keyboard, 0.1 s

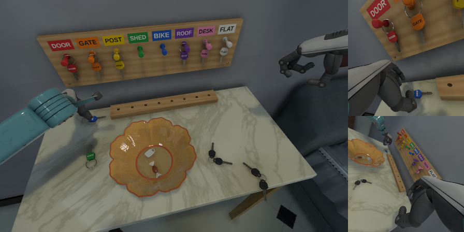R 317 266 349, 0 100 0, -76 0 65, 20, tips 17 22 106, 17 72 108, 6 43 74. L -310 427 400, 7 95 32, 68 19 -71, 20, tips 16 -22 106, 17 -71 107, 6 -44 74. Base. Head -13 49. Camera 503, 0 75 66, 100 0 0

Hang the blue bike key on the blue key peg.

L> a1 f5 s2 k2 e3 j1 x1
